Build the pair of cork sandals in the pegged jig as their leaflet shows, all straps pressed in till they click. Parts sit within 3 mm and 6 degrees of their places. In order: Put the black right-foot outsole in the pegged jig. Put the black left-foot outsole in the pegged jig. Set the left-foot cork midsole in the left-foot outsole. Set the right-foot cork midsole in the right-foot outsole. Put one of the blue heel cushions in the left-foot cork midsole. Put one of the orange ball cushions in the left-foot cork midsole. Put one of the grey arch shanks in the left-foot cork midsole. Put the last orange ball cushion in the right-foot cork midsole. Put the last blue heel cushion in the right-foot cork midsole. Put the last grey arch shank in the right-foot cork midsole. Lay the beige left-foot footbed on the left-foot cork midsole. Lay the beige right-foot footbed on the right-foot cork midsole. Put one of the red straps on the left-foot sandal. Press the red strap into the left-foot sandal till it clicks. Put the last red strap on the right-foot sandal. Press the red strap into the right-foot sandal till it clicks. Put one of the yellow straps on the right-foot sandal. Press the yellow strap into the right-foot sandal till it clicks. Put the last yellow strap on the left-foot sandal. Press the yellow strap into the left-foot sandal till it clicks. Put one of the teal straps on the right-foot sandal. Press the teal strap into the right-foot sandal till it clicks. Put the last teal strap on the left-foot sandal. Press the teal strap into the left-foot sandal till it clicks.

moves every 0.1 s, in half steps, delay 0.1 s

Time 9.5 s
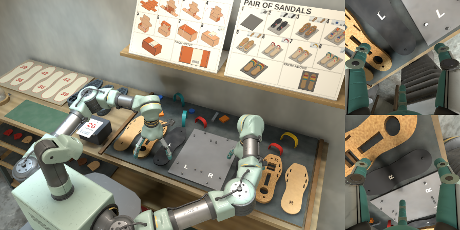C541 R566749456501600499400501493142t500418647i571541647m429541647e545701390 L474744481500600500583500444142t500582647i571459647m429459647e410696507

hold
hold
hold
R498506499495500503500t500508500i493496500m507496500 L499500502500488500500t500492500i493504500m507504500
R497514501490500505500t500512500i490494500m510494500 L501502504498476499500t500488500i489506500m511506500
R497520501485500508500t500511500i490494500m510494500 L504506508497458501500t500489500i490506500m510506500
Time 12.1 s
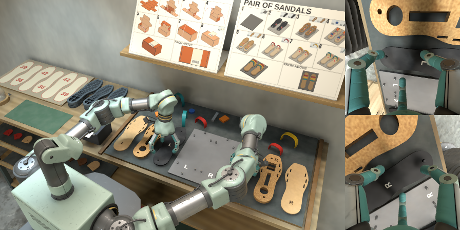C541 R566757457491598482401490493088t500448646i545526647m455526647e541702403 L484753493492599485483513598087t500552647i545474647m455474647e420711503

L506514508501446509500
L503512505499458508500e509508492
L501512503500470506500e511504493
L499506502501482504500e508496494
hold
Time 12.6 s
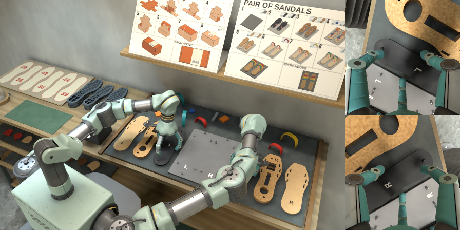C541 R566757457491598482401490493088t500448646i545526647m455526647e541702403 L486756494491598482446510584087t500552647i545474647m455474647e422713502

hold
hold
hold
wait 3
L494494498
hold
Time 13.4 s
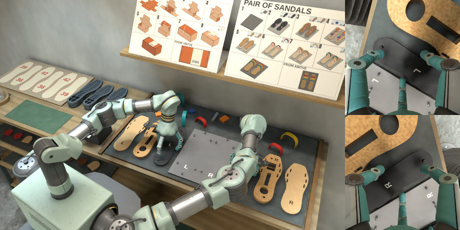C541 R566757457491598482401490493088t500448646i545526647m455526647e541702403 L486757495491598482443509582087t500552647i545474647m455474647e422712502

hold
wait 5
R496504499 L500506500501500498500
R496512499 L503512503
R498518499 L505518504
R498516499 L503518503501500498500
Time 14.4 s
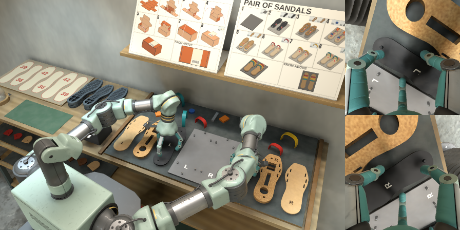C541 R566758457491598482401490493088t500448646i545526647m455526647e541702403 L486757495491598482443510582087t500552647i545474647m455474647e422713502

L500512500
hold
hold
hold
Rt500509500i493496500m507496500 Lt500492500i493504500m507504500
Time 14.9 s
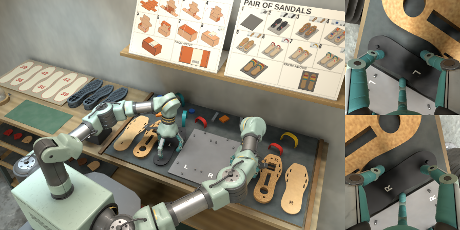C541 R566760457491598482401490493088t500448646i545526647m455526647e541704403 L487760495492598483443510582087t500552647i545474647m455474647e422714502

Rt500512500i490494500m510494500 Lt500488500i490506500m510506500
Rt500512500i490494500m510494500 L496498499t500488500i490506500m510506500
Rt500497500i490494500m499500500 Lt500503500i489506500m499500500
Ri489494500 Lt500505499i489506500
Ri490494500 Li490506500
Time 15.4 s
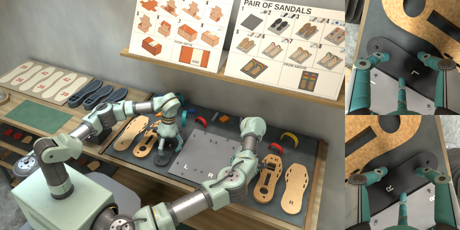C541 R566760457491598482401490493073t500453647i533519647m459525647e541704403 L487760495492598483443510582072t500547647i533481647m459475647e422715502

Rt500507499i498499499m505496499 Lt500493499i498501499m505504499
Rt500512499i497498498m510494499 Lt500487499i496502498m511506499
Rt500514498i494497497m514492498 Lt500485498i493503496m514508497
Lt500489498
Rt500511498i494497498m513489497 Lt500489498i495503498m512511497
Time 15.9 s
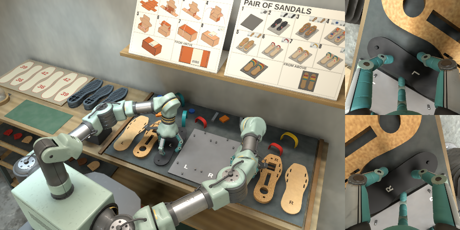C541 R566760457491598482401490493063t500457646i525514645m462525647e541704403 L487760495492598482443510582062t500543646i525486644m462475647e422715502

Rm511488497 Lm510512498
Ri499499500
hold
Rm507489498
hold
R496494499
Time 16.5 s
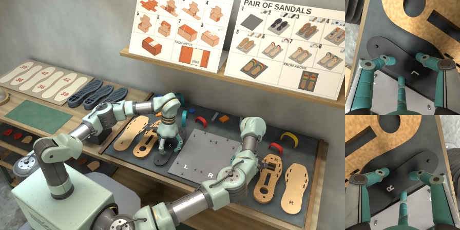C541 R566760457491598482401490493056t500459646i521512644m465523646e541704403 L487760495492598482443510582056t500541646i521488643m465477646e422715502

R496484501501500498500
R493472502503502499500i499500500 Lm506510498
R483458507503504497500
R470452513
R447460526
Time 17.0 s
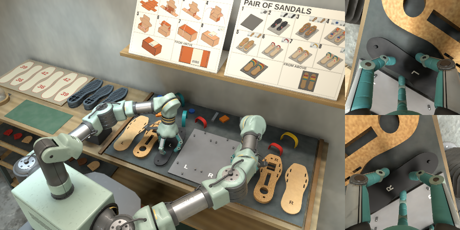C541 R565757457491598483401490494054t500459646i521512644m465522646e541702403 L487760495492598482443510582054t500541646i521488643m465478646e422715502

R427478536500500500500
R419496540497498501500t500511499i497498499m509489498
R422506537 Lt500489499i497502500m509510498
R437510530497496501500
R453508522
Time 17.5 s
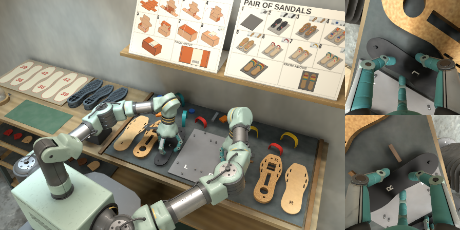C541 R553753464492598482401491494052t500461647i519512643m465521646e539700406 L487760495492598482443510582054t500540646i521488643m465479646e422715502

R471506511
hold
hold
Lt500492498m510511497
hold
hold
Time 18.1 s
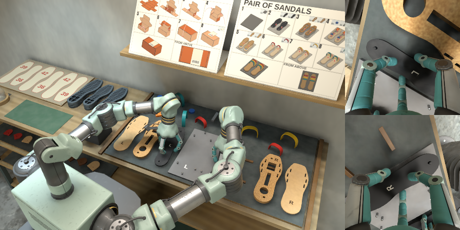C541 R547755467492598482401490493050t500462647i518511643m466521647e538701408 L487760495492598482443510582050t500538647i519490643m466479646e422715502

hold
hold
Li499499500m509511497
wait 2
R487496506
R477496513503498499500i499501500m509490497
R466496518
R466496518
R471498516501498498500
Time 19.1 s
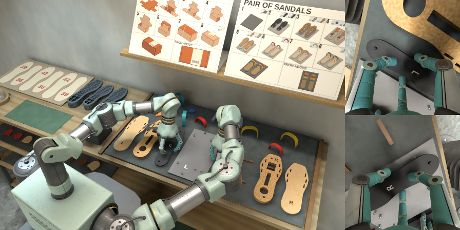C541 R544755469492598482401491492050t500462647i518511643m466521646e537701409 L487760495492598482443510582050t500538647i518489643m466479646e422715502

R477500511
R485506508
R491512501
R496514499
R499510497
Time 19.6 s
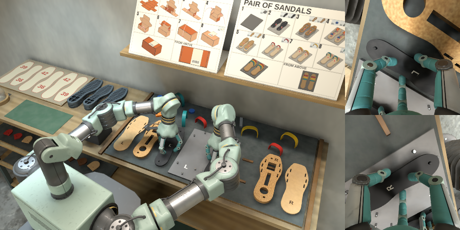C541 R540757472493598482401491491050t500462647i518512643m466521646e537702412 L487760495492598482443510582050t500538647i518489643m466479646e422715502

R499504497 Li499499500
hold
R496498499
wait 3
Rt500506498m506493498
Rt500502499m502498499
Rt500499500i501500500m499500500
Rt500498500i502501500m498501500
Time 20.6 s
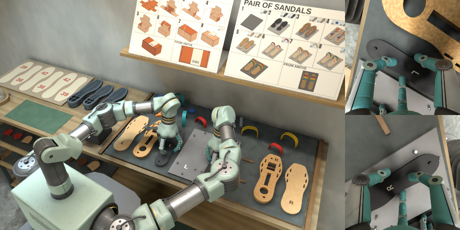C541 R541758472493598483401491491050t500462647i518511643m466521646e537703411 L487760495492598482443510582050t500538647i518488643m466479646e422715502

Rt500497500i504502500m497501500
Rt500496500i505503501m496502500
R496498499t500488500i523513503m488506500
Rt500487499i522512503m486507500 Lm509509498
Rt500487499m485507500
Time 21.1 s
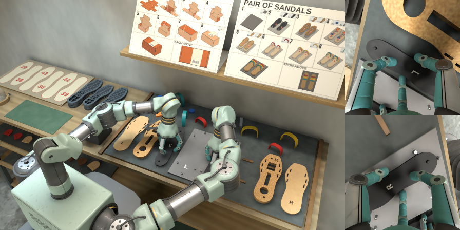C541 R541758471493598483401491491062t500456647i524515644m462523646e537703411 L487760495492598482443510582050t500538647i518488643m465479646e422715502

Rt500496500i509504501m487505500
Rt500503501m489504500
Rm490503500
Rt500504500
hold
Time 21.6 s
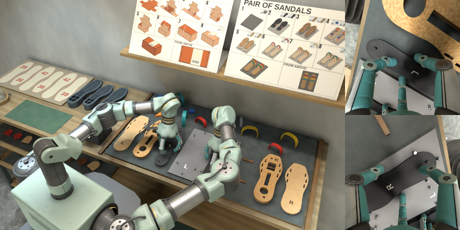C541 R541758471493598483401491491089t500448647i543525646m452528646e537703411 L487760495492598482443510582050t500538647i518488643m466479647e422715502

Rm494502500
Rm494501500
R496498499m495501500
R496488499
R496476499m496500500
R496462499m500499500
R496456499m507497500
R496466499m509496500
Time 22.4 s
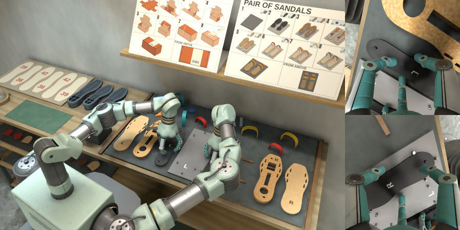C541 R541755472493598483401491491091t500450647i543525647m447529646e537701411 L487760495492598482443510582050t500538647i518488643m466479647e422715502

Rm508497500
hold
hold
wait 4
L496486499
L494474500501500498500
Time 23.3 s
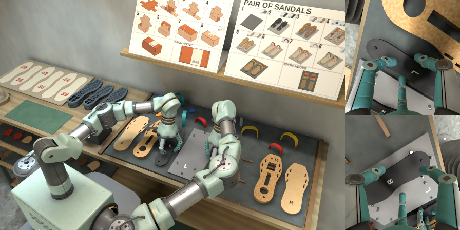C541 R540751472493598483401491491084t500450647i543525647m456525646e536699412 L487760495492598482443510582050t500538647i518488643m466479647e422715502

L494458500502500494500
L494448500503500492500
L496450499501500490500
L498458499501500492500
L499474497500500494500
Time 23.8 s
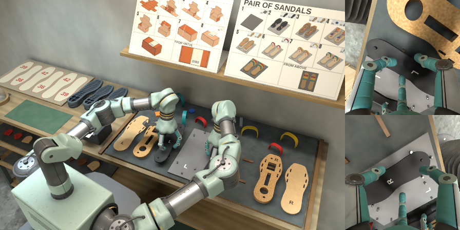C541 R540751472493598483401491491084t500450647i543525647m456525646e536699412 L486753495495598483444511582050t500538647i518488643m466479647e420710503

hold
hold
hold
hold
B501499496
B506497485
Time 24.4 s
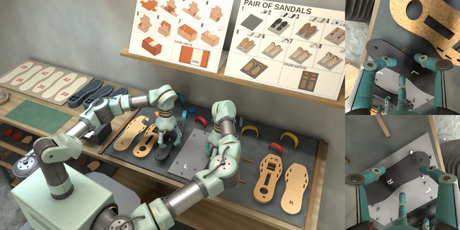C541 R541751472493598483401491491084t500450647i543525647m456525646e536699412 L487750495498599483444513582050t500538647i518488643m466479647e420709503

R499496497 B512494469
B519490452
B523487439
B527484430
B528483425
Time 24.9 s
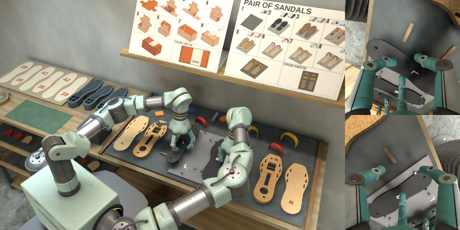C541 R556751459491598483400491503084t500450647i543525647m456525646e544699400 L505750489496599483454513588050t500538647i518488643m466479647e440709504

B529483423
B527484427
B524486435
B519488448
B514492462
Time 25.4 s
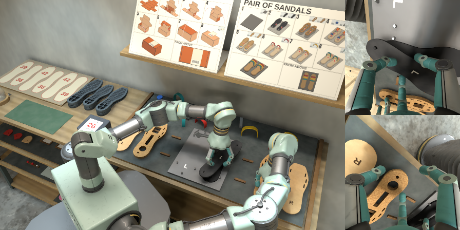C541 R583752425487598486404491528084t500450647i543525647m456525646e557699370 L542750466491599485477513597050t500538647i518488643m466479647e482709498

B508496480
hold
hold
hold
hold
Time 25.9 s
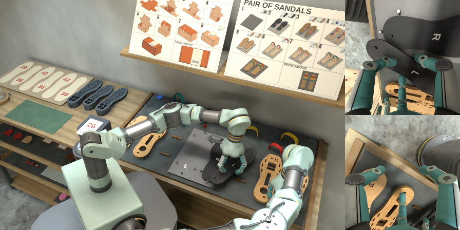C541 R589751414486598487407491535084t500450647i543525647m456525646e559698362 L550750459491599486484513598050t500538647i518488643m466479647e493709495

Lt500491497i501500500m510510497
hold
hold
hold
hold
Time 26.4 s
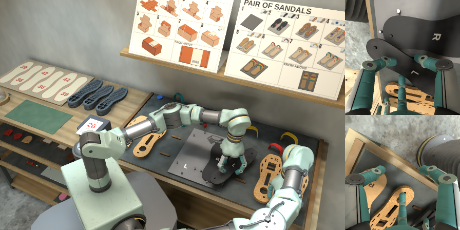C541 R589751414486598487407491535084t500450647i543525647m456525646e559699362 L551750459491599486484513598050t500537646i518488643m466479647e493709495

hold
hold
L482498509500496500500
L466498520500490500500
L444498536499484502500
L428498545501480503500
